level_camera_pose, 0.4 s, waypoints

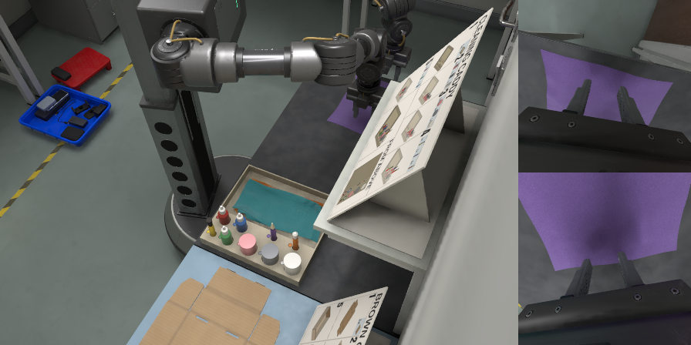R 234 1201 1106, 0 100 0, 88 0 -47, 43. L 332 1202 1278, 0 100 0, 88 0 -48, 44. Base. Camera 1253, -6 80 60, 100 8 0
R558800526500600500588500453043 L583800569500600500588500452044 B500500500

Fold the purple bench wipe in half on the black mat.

R560800526500600500588500453043 L585800569500600500588500453044
